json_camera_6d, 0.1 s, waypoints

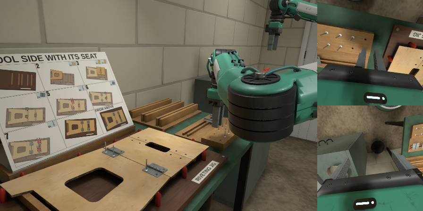R 579 -294 1170, -3 96 27, -59 20 -78, 110. L 199 59 780, -4 96 27, -59 20 -78, 20. Base. Camera 338, 4 -96 -27
{"right": {"position": [0.579, -0.294, 1.170], "rotation": [0.808, 0.187, -0.558, -0.588, 0.202, -0.783], "gripper": 0.110}, "left": {"position": [0.199, 0.059, 0.780], "rotation": [0.806, 0.191, -0.560, -0.590, 0.196, -0.783], "gripper": 0.020}, "base": [0.000, 0.000, 0.000]}

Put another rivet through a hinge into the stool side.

{"right": {"position": [0.579, -0.294, 1.169], "rotation": [0.808, 0.188, -0.558, -0.588, 0.202, -0.783], "gripper": 0.110}, "left": {"position": [0.236, 0.063, 0.821], "rotation": [0.806, 0.190, -0.560, -0.590, 0.205, -0.781], "gripper": 0.020}, "base": [0.000, 0.000, 0.000]}
